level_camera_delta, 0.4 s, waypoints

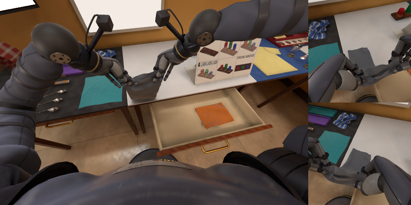R 4 302 305, -43 82 -37, -20 32 93, 0, tips 16 38 125, 21 52 126, 3 49 126, -13 47 122, -28 49 109. L -98 302 283, 55 82 -16, 20 -32 -93, 0, tips 15 -43 124, 23 -53 126, 6 -53 126, -13 -47 122, -28 -49 109. Base. Head -3 58. Camera 1302, 0 85 53, 100 0 0

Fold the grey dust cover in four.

R501488496500500500500t504543474i497472485m503486492r500500500l500501500 L499488497500500500500t507459474i495527487m499513493r500500500l500500500 B500500500
